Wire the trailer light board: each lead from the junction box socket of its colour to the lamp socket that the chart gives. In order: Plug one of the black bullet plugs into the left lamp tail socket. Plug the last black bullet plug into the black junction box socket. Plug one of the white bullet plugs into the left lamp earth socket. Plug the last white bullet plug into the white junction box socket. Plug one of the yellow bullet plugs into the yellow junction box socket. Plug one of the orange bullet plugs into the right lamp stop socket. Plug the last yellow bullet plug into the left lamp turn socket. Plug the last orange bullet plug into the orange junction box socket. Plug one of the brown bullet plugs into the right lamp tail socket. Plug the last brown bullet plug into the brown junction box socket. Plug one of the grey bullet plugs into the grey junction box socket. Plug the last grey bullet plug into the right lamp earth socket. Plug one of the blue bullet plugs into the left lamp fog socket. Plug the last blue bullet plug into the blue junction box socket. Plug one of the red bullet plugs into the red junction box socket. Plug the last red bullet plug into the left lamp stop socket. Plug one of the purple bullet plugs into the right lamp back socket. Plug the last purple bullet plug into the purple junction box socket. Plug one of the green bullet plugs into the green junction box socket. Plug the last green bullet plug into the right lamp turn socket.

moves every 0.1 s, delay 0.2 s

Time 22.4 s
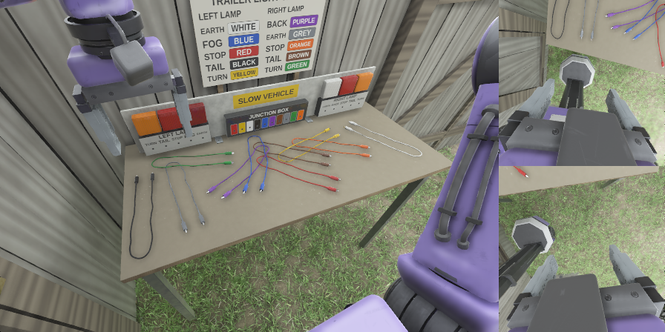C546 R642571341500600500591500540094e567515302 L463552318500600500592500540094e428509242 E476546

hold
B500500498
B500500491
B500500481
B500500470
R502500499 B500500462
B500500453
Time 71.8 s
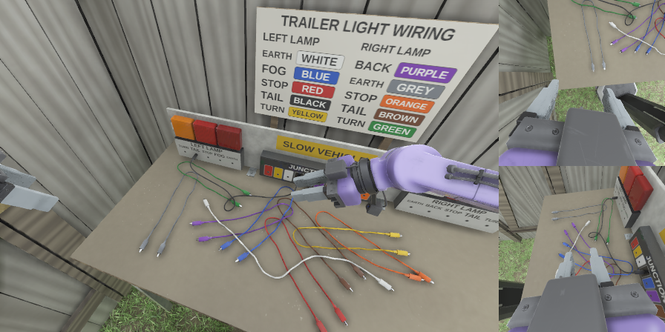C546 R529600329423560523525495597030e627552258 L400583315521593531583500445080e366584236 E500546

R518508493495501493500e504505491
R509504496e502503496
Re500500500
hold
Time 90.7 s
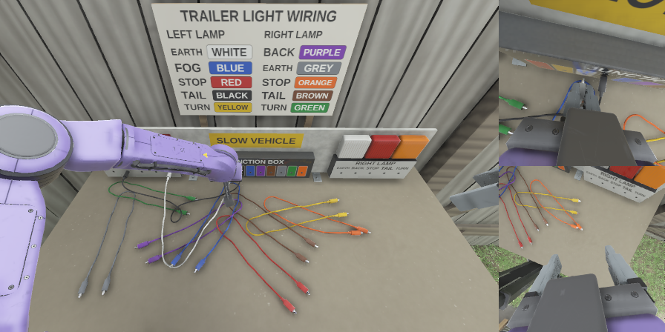C546 R602580313480593532585500553080e634581233 L483641374501586551600500499011e428545304 E500546

L500499520503500500500e504508504
L500500519
L500500515
L500499507502500500500
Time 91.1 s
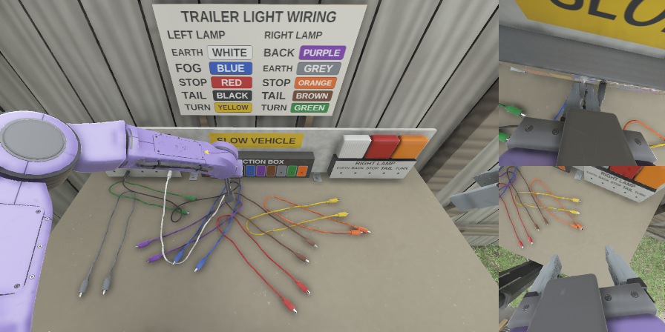C546 R602580313480593532585499553080e634581234 L483641378501586552600500499011e428548306 E500546

L499499501500500500500
L500499499
hold
L500499500
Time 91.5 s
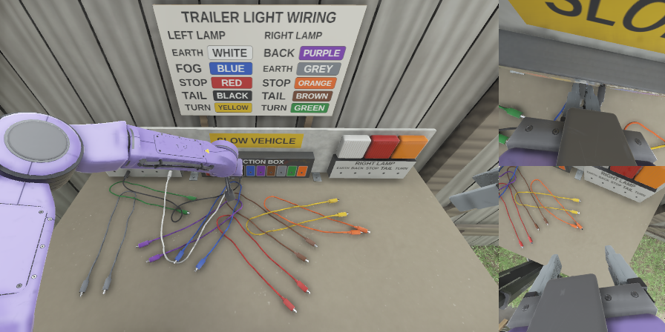C546 R602580313480593532585500553080e634581234 L483641378501586551600500499011e428548306 E500546

hold
hold
hold
L500499500500500500512
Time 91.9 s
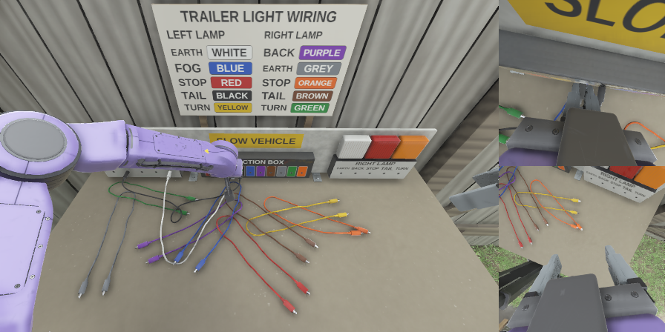C546 R602580313480593532585500553080e634581233 L483641377501586551600500499011e428547305 E500546

hold
hold
hold
R498503502500504500496 L500496497
R495510506501510500500 L500489493
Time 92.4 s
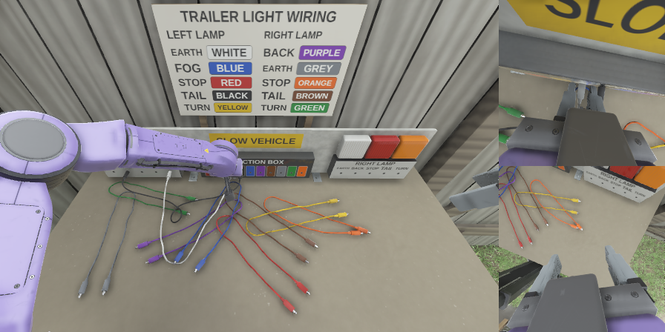C546 R602580313480593532585500553080e634581233 L483641378501586551600500499023e428547305 E500546

R489521513501520501490 L496479486500501500500
R483532519502531501500 L490468478500502500500e477476484
R479540525503540501491 L477461471499504500508
R477544527504544500500 L462459465498507500500
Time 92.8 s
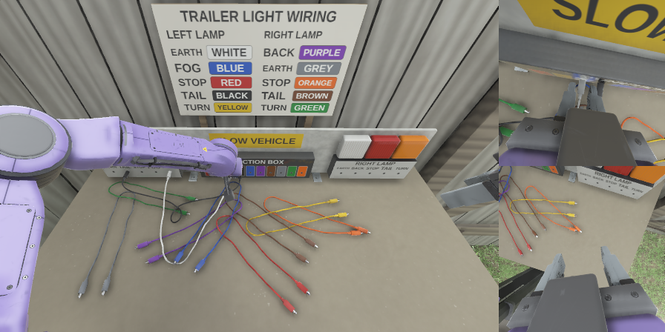C546 R600584315484592535591500542067e633582233 L483637375501586551600500498023e427545304 E500546

R476546528504546500490 L449460461497510500514e433478457
R475547528504546500500 L440462458497512500500e424487448
R475547527504546500491 L437463457496512501507e422498441
R475548526504546499500 L437463457496513501500e424509436
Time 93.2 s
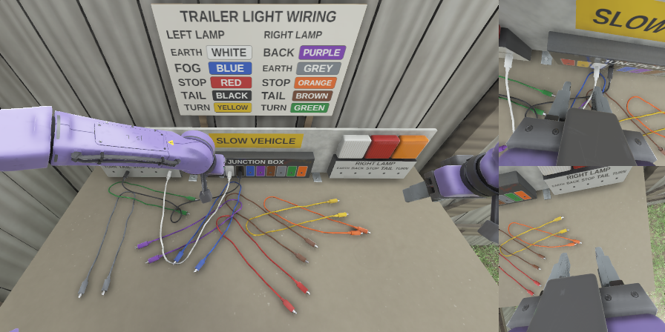C546 R593598324503591541600499494048e634579235 L470623364505587550600500491039e412536294 E500546

R475548524504547499492 L438463457496513501506e429520431
R476549523504547498500 L438463457496513501500e434533428
R475548522504547498500 L439464456496513501507e440553430
R475548521503547497500 L439464456496513501500e448575436
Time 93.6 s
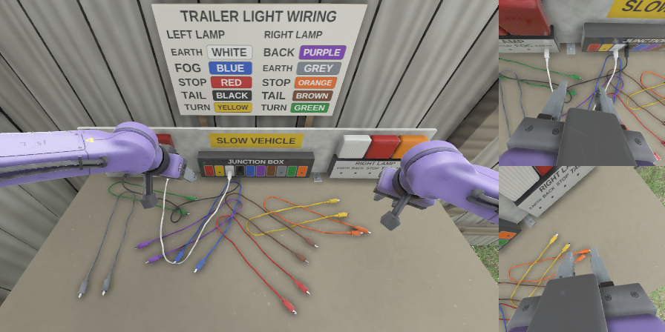C546 R585614333525590537584499445031e632565251 L450611350511588546597500477052e387537274 E500546

R475546520503546497500 L439464456496513502507e460588445
R475545520502544497500 L437464457496513502500
R478539517502537497500e439486557 L435464457496512503507
R483529513501528498500e442479541 L435463457496512503500
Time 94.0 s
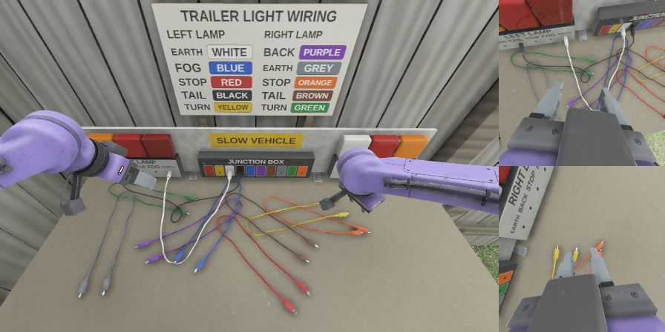C546 R578629339543588521545499411031e619552277 L431599336517590541593499463066e369557253 E500546

R490518507501518499500e454476524 L439464458496512502507e499539473
Re472482511 L445468461497511502500e501524478
R499502502 L455475469497509502500
L467481478498506502500
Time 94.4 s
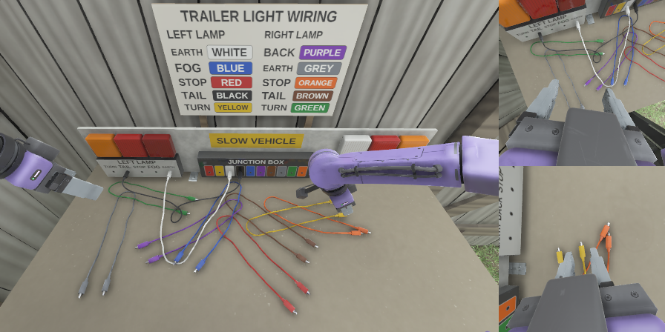C546 R572639343550586507515499401031e600547292 L411587323520591535587499451080e366579241 E500546

L480488487498504502500
hold
hold
hold
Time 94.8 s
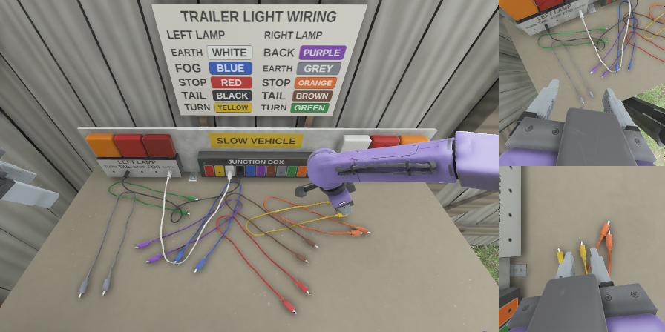C546 R572639344550587507514500401031e596545294 L401581316521592533584500445080e366582236 E500546

hold
L500500499
R500501500500500500497
R501506500
R502513500500501500494
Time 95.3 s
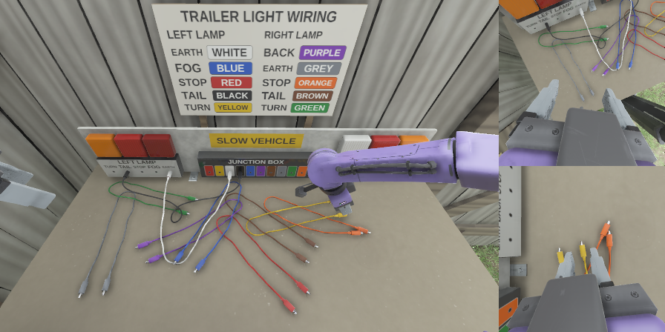C546 R572639344550587507514500401031e596545293 L400581316521593531583500444080e366582236 E500546

R504523500
R505530500
R505529500500501500500
R504523501
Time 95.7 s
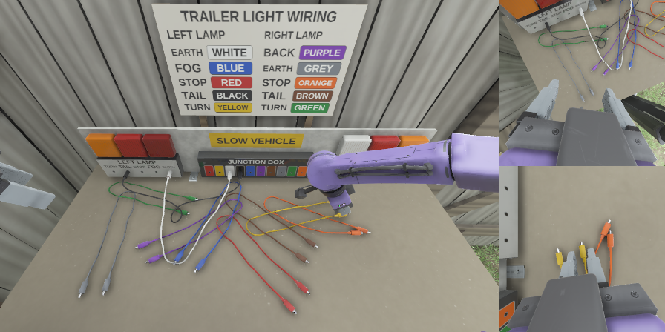C546 R572642344550587507513500401022e596546294 L400581315521593531583500444080e366582236 E500546

R502513501
R501506500501500500479
hold
hold
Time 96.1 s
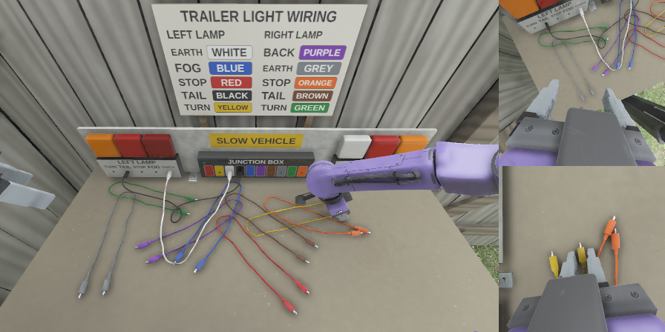C546 R574651344550586506512500401022e594550297 L400581315521593531583500445080e366582236 E500546

hold
R500499500
R500491500
R500479500
R501460500500497498500 L500499500
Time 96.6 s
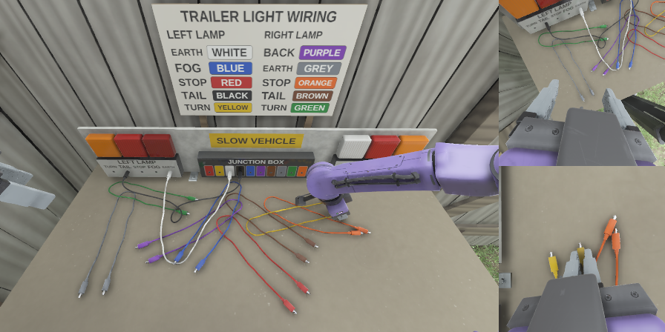C546 R574651344550586507512501401012e595550297 L400581315521593531583500444080e366582236 E500546

R501443500500494496500e504468481
R502427500501489492500e505462475
R502417500502484489500e505459470
R502411501503481487500e505459466
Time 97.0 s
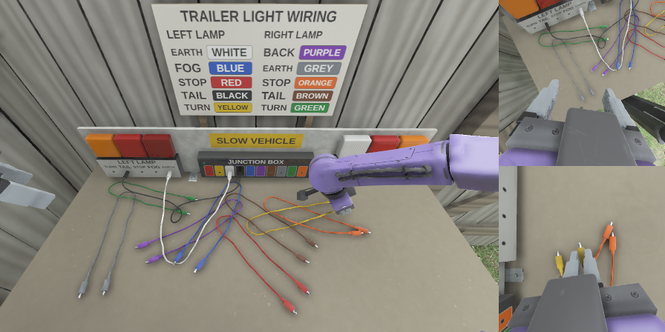C546 R574641344551586508515501401012e595543293 L400581315521593531583500444080e366582236 E500546

R502408501504479486500e506461462
R502407501505478486500e509466459
R501407501506478486500e512472458
R501406502507478486500e514478458
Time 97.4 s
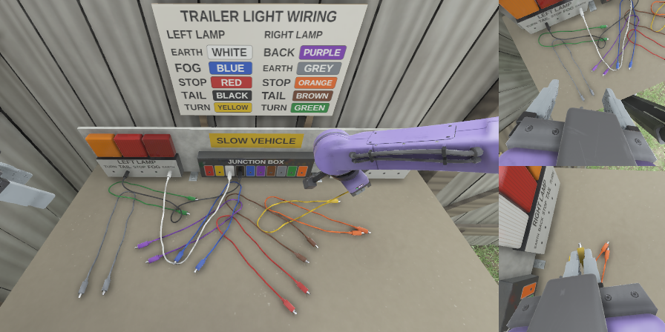C546 R574613345558579522534501406012e598531283 L400581316521593531583500444080e366582236 E500546

R500406502508478487500e517485459
R500406503509478487500e519492461
R499406502509477488500e526506470
R498406502510478488500e531519481
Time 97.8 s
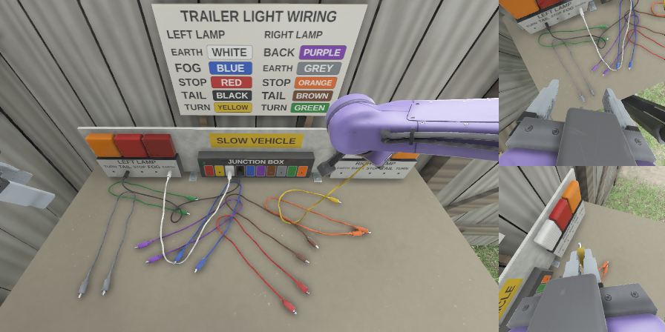C546 R575583345560568542557501418012e602523269 L400581316521593531583500444080e366582236 E500546

R498406502511478489500e531527491
R499406502512478490500e526525494
R500406502513478491500e519518492
R499405501513478492500e513511491
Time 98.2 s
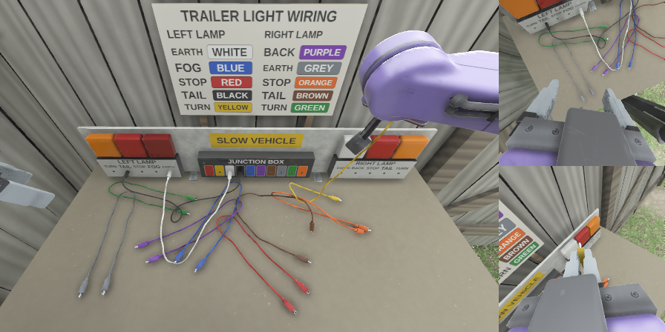C546 R573553346555555563576500435012e611526261 L400581316521593531583500444080e366582236 E500546

R497405500514478493500e509506492
R496404500514477494500e505503494
R495405500515477494500e502500497
R494407500515477495500e498498499
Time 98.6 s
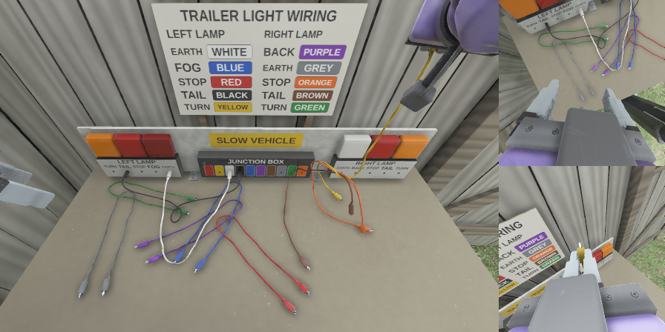C546 R573522346541541582589500455012e616531259 L400581316521593531583500444080e366582236 E500546

R492412499514478496500e495495502
R483426496512479498500
R473444493509480499500
R460469490506482500500
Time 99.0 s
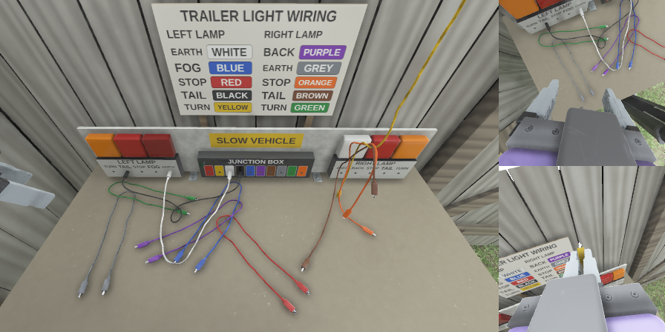C546 R571493346521526594598500479012e616530258 L400581316521593531583500444080e366582236 E500546

R450489488503483500500
R443504486500485500500e492494505
R439512485498485500500e491494507
R437515485497486500500e489493508
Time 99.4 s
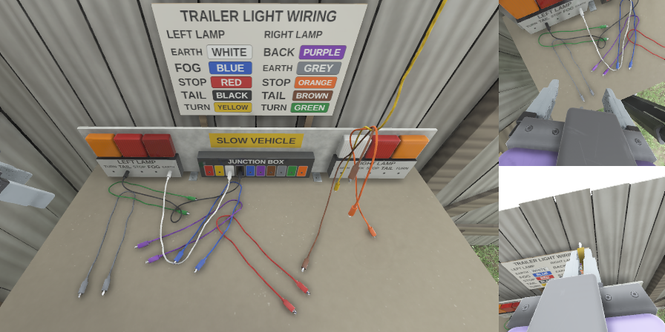C546 R560479343501518598600500499012e613527259 L400581316521593531583500444080e366582236 E500546

R437516485497486500500e488492507
R437516484497486500500e487491508
R438515483497485499500
R438515483498485499500
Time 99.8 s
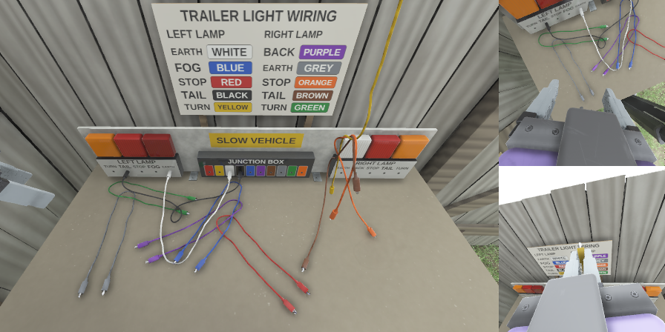C546 R541483338485520597599500515012e610525261 L400581316521593531583500445080e366582236 E500546

R438515483498485499500
R438516483497486499500e481491511
R438518482497486499500e479491513
R438524482496485498500e479493515
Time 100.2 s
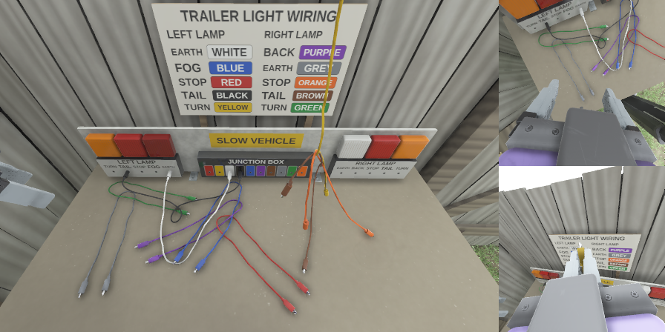C546 R520488333470523593595499531012e605521263 L400581316521593531583500444080e366582236 E500546

R438532482494485497500e479494516
R437543481492484496500e478496518
R437553481490484494500e476498520
R437561481489483493500e474497518
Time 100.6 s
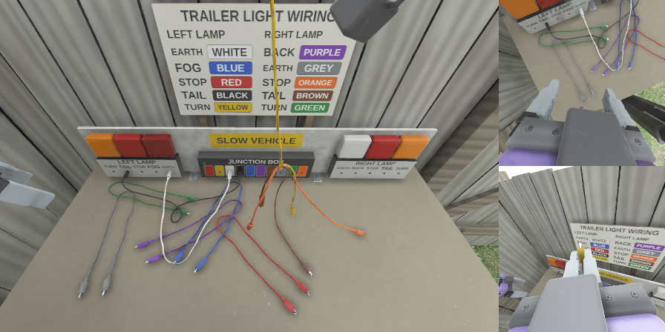C546 R500495327456527586589499546012e598518267 L400581316521593531583500445080e366582236 E500546

R439565482488484492500e472498518
R445568485488486492500e470499520
R451570490488490492500e469502522
R461572497488494492500e470505522
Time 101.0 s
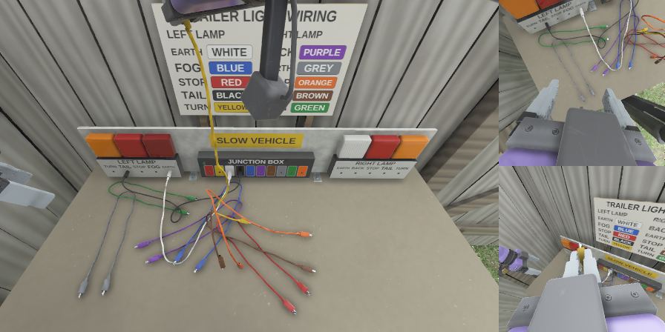C546 R480513321444540573579499561012e590517273 L400581316521593531583500445080e366582236 E500546

R470575505488498492500e471507521
R480576513489503493500e474508520
R488577520489507495500e476509519
R498578527489512496500e479510518
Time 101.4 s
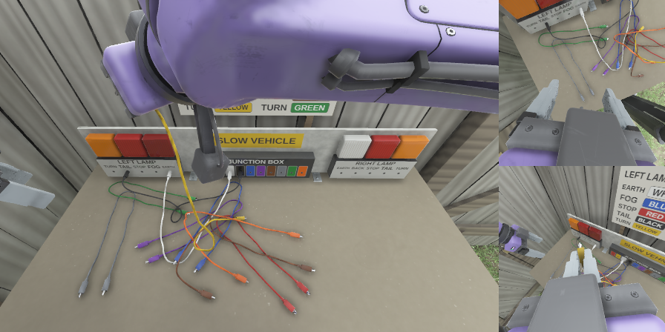C546 R465537320443554561574501568012e580518280 L400581316521593531583500445080e366582236 E500546

R506580533488515497500e480512517
R511580537488518498500e481515518
R513581539488519498500e480518519
R514581540488520499500e479521521
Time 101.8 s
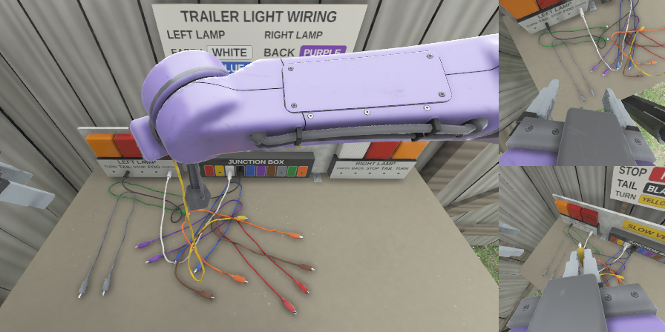C546 R463562327452565559581505559012e572522286 L400581316521593531583500444080e366582236 E500546

R514581540489520500500e478524522
R514581540489520501500e478529523
R514581539489519501500e478533523
R514581539489519502500e479538523
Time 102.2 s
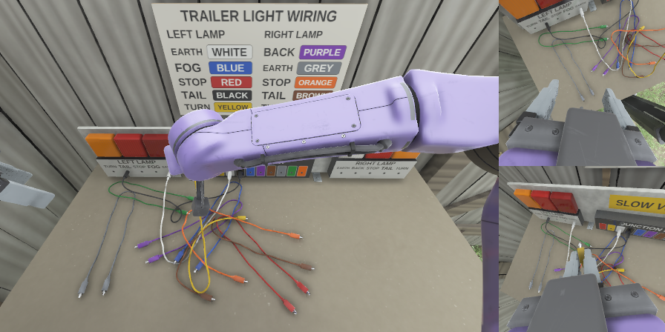C546 R467588340466574559591511539012e566528293 L400581316521593531583500445080e366582236 E500546

R514580539489519503500e480543523
R512575539490517503500e482545521
R511568538491515503500e484546518
R508556536494511503500e485542514
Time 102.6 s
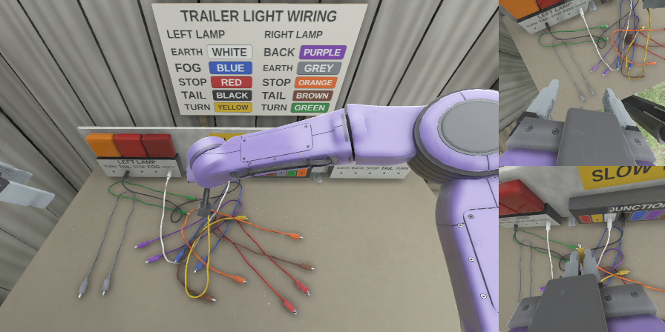C546 R471615353477580555597516517012e558540301 L400581316521593531583500445080e366582236 E500546

R506545534496508502500e488538510
R504530528
R502519521
R501508512500501501500
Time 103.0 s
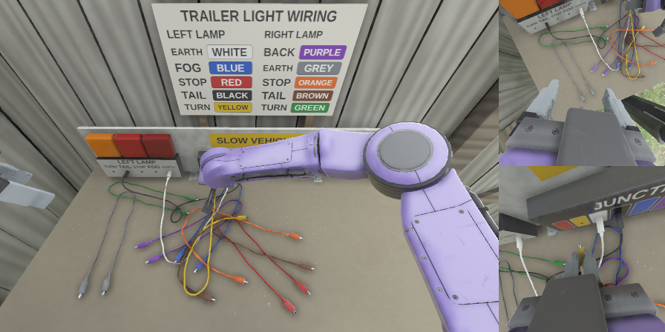C546 R474635365483584551598520501012e553554306 L400581315521593531583500445080e366582236 E500546

R500503506
hold
hold
hold
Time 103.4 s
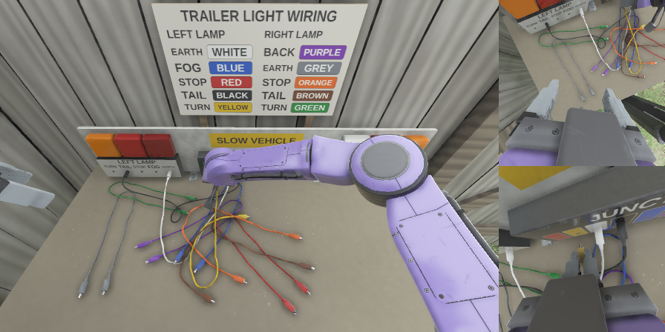C546 R474640370483585550598521499012e552559307 L400581316521593531583500445080e366582236 E500546

R500499504
R500499509
R500499512
R501500514
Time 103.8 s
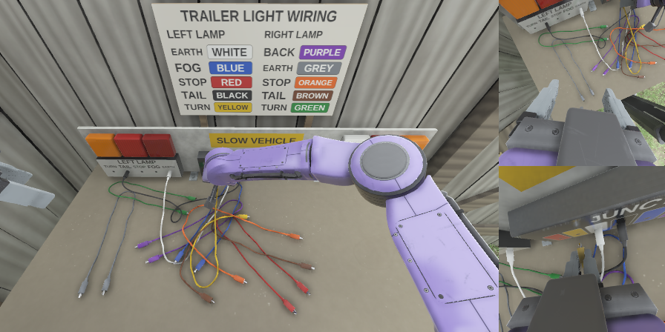C546 R474640371483585550598521499012e551559307 L400581316521593531583500444080e366582236 E500546

R501500515501500500500
R501500517502500500500
R500500519503501500500
R501500522504501500500
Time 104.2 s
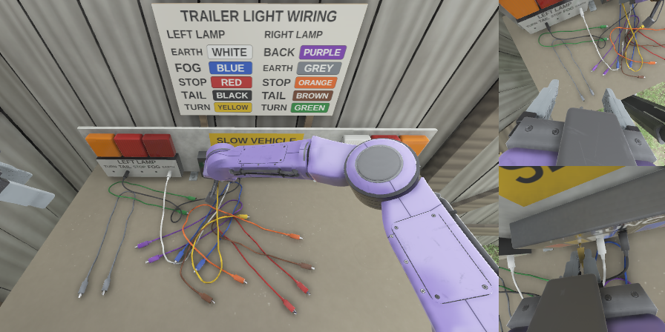C546 R474640375483585550598521499012e550561307 L400581316521593531583500444080e366582236 E500546

R501500522
R501500517
R501500510502500500500e502501500
R501500504501500501500e505499501
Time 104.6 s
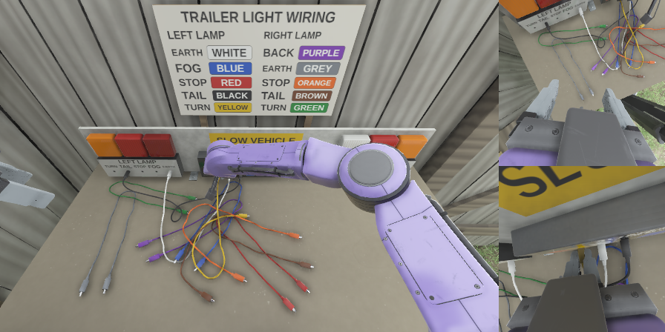C546 R474640379483585550598520499011e548563309 L399580316521592532583500445080e366582238 E500546

R501500502
hold
R500500502501500500500
hold
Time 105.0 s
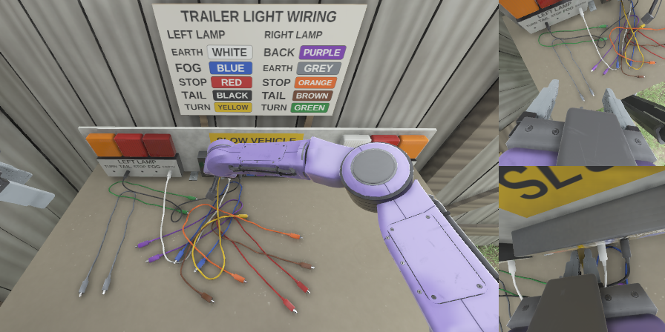C546 R474640377483585550598521499011e550563308 L400581316521593531583500444080e366582237 E500546

hold
hold
R500500503500500500512
hold
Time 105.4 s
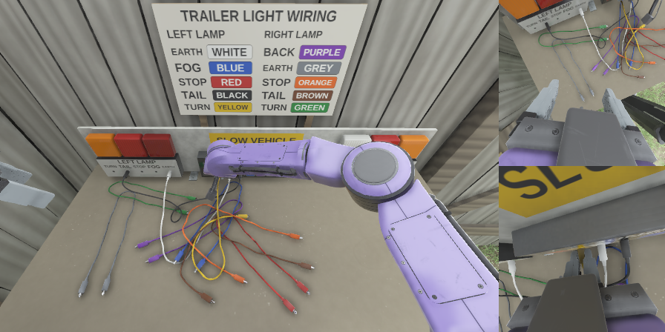C546 R474640377483585550598521499011e550563308 L400581316521593531583500445080e366582237 E500546

hold
hold
R501496497 L506503501500502500496
R501488492 L515509504501505499500
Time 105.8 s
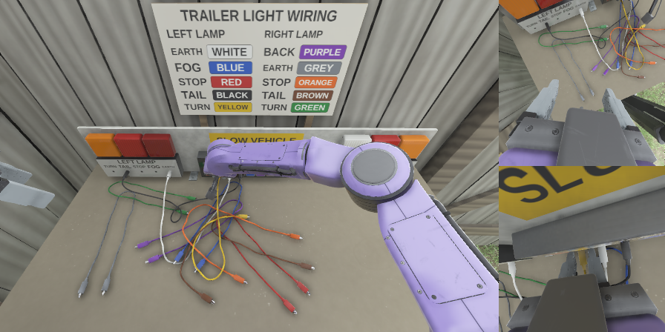C546 R474640378483585550598521499023e550563307 L400581315521593531583500444080e366582236 E500546

R505478486 L531519509501510499492
R514468478500498499503e525468496 L547528515502515499500
R530463472499496499507e542463494 L560536518502519499492
R549463467498493498500e560462490 L566539520503521498500
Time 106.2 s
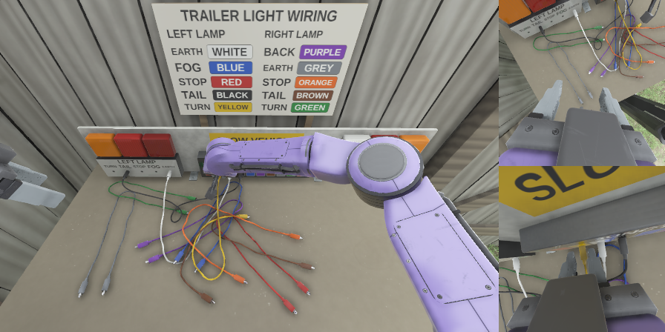C546 R475636375483585551598521499024e551560307 L405584317524592530579500439068e366582237 E500546

R565466465498492497506e573465484 L569541520502522497491
R573468464497490496500e579470477 L569541520503522497500
R575470464497490496505e581476470 L569541520502522497492
R576470464497490496500e580483463 L568542520503522497500
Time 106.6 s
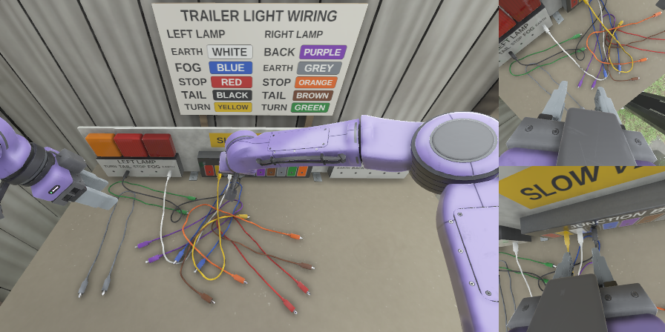C546 R490624365481585548598518506036e567548304 L426597324532591526564500423051e366576242 E500546

R576470463497490496506e579491457 L568542520502522497492
R577470463498490495500e577498450 L568542520502522497500
R577471463498489495505e573506444 L568541520502522497495
R577471464498489495500e569514439 L568542519502522497500
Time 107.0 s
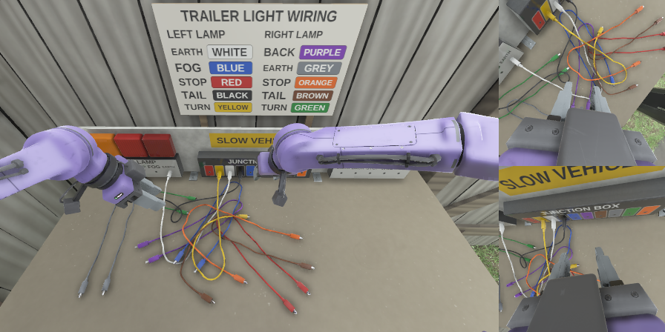C546 R515614353479587544598515516047e593541293 L448610330540590518543500410035e369561255 E500546

R576471464497490495506e563523435 L568542519502522496500e542496567
R576470464497490495500 L568542519501522496500e546506565
R576471464498490495506 L567541519501521496500e550517562
R576470464498489495500 L565539518501521496500e551524556
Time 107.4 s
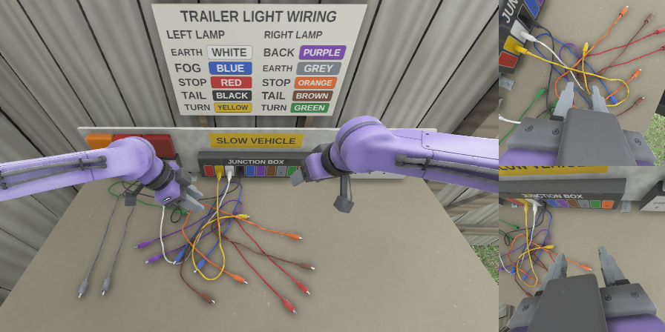C546 R539605342479589541596510527058e617545274 L469624337545589509519500402030e380552277 E500546

R577471464498490495505 L557534515501518497500
R577470464498490495500 L544526511501514497500
R576471463498490495506 L529516507501508498500
R576470463498489495500 L515508504
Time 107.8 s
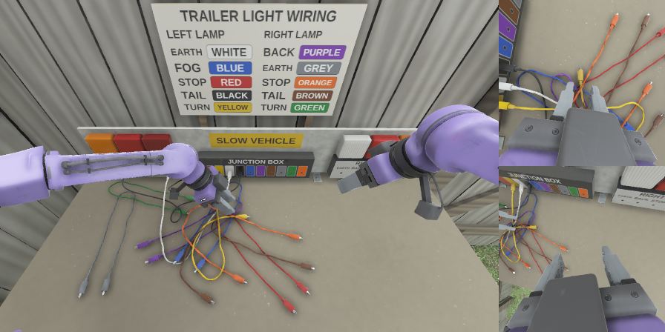C546 R564595330479590537592506538069e631559252 L489636342549587498497500400030e396558295 E500546

R572472465498490495505
R567474469499491495500
R555479475499493496500
R541484482499495497500
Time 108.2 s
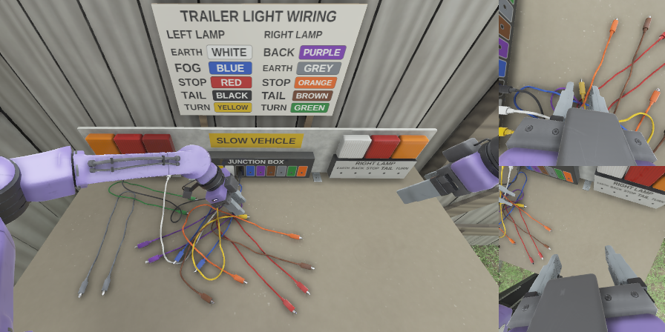C546 R588585319479592534588502548080e634576238 L494639344550587496492501400030e403562300 E500546

R526490489499497498500
R514495494
hold
hold
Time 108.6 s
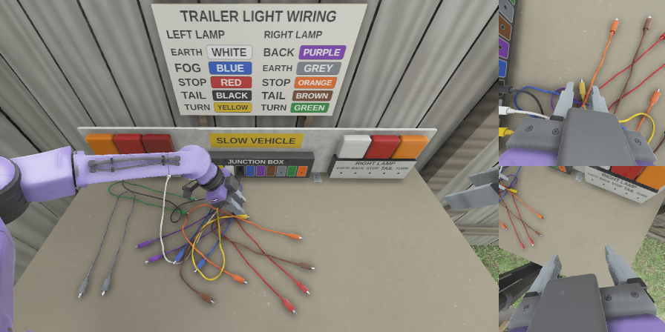C546 R601580313480592532585500553080e634582234 L494639344550586497492501400030e403562300 E500546

hold
hold
R494504501500492500497 L490494497500497500503
R487509502500483500492 L478486493500493501509
R477516503501470501500 L459475488500488502500
